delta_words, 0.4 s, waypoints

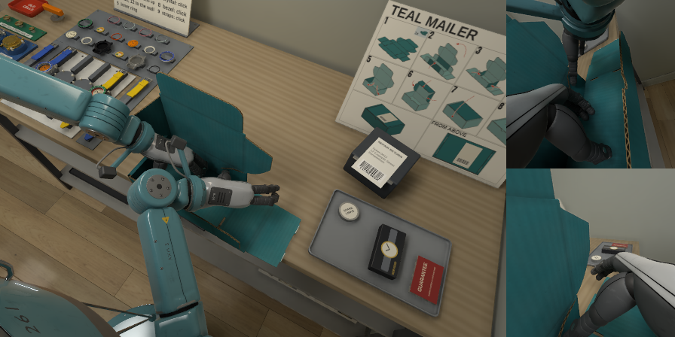R 13 591 322, 34 71 61, 91 -9 -40, 96, tips 15 -13 123, 21 106 124, 4 106 125. L -143 634 352, 1 100 -3, -100 1 -8, 57, tips 15 -10 125, 21 -82 126, 4 -81 125. Base. Camera 652, 3 86 52, 100 -4 0

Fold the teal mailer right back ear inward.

R right 3 up 22 near 21 ccw 5 tipright 1t502499499i500500500m500500501 L left 2 down 12 tipaway 0 close 17t501486498i500509499m500504499 B500500500
